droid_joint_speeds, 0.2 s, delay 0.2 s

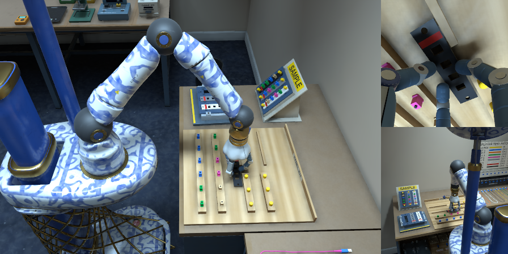R joints -27 40 -32 109 32 40 35, 504 15 34, 0 0 -100, 52 -85 0, 27, tips 0 -21 146, 21 12 147, -19 8 145. Torso joints 536. Base. Camera 349 -694 962, 0 70 -71, 100 -1 -1

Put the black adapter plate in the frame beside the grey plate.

[-0.27, -0.25, 0.05, -0.01, -0.30, 0.14, -0.15, 0.91, 0.000, 0.000, 0.000, 0.000, 0.000, 0.000, 0.000, 0.000, 0.000, 0.000, 0.000, 0.000, 0.00]
